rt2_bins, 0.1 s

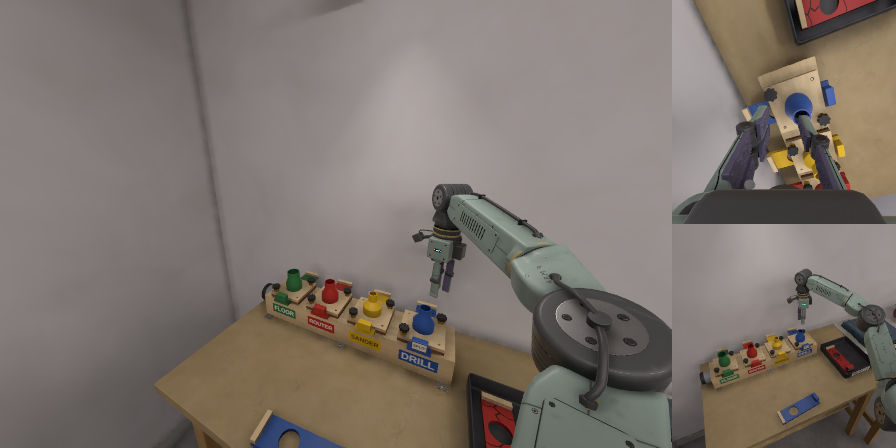R 843 33 224, 0 0 -100, -94 33 0, 37. Base. Camera 239 42 568, 85 43 -29, 45 -89 0

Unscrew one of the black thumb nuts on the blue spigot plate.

0 133 123 119 127 128 106 175 128 128 128
